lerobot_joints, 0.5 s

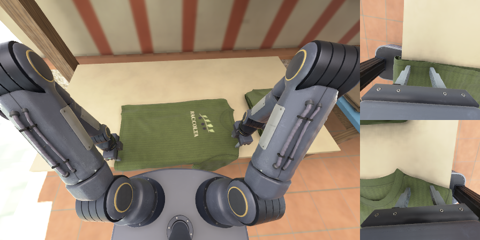R joints -7 38 -32 125 0 15 -116, 345 -295 20, 0 0 -100, -99 -13 0, 50. L joints 0 32 -33 137 -11 6 -99, 270 311 20, 0 0 -100, 99 13 0, 50. Torso joints 534. Base. Camera 40 1 732, 52 0 -86, 1 -100 0
{"right_j1.pos": -7.1, "right_j2.pos": 37.8, "right_j3.pos": -32.2, "right_j4.pos": 125.1, "right_j5.pos": 0.5, "right_j6.pos": 15.0, "right_j7.pos": -116.0, "right_grip.pos": 46, "left_j1.pos": 0.2, "left_j2.pos": 31.8, "left_j3.pos": -32.9, "left_j4.pos": 137.2, "left_j5.pos": -11.0, "left_j6.pos": 5.6, "left_j7.pos": -99.4, "left_grip.pos": 46, "t1.pos": 534.0, "forward.pos": 0.0, "left.pos": 0.0, "turn_left.pos": 0.0}

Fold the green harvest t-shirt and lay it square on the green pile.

{"right_j1.pos": -6.3, "right_j2.pos": 38.7, "right_j3.pos": -31.6, "right_j4.pos": 124.8, "right_j5.pos": 0.6, "right_j6.pos": 14.2, "right_j7.pos": -116.1, "right_grip.pos": 46, "left_j1.pos": 1.1, "left_j2.pos": 33.0, "left_j3.pos": -32.2, "left_j4.pos": 136.9, "left_j5.pos": -10.9, "left_j6.pos": 4.6, "left_j7.pos": -99.3, "left_grip.pos": 46, "t1.pos": 533.9, "forward.pos": 0.0, "left.pos": -0.1, "turn_left.pos": 0.0}
